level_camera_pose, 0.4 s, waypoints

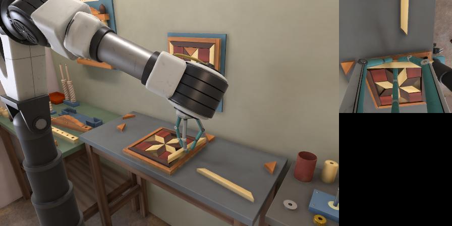R 54 510 814, 0 100 0, -97 0 -23, 24, tips 0 -18 198, 15 7 198, -19 10 200. Base. Camera 563, -2 40 92, 100 4 0
R513627454500600500403500477024t500500500i500500500m500500500 B500500500

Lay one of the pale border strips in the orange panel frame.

R513629456500600500407500464010t500503499i497500499m509494497
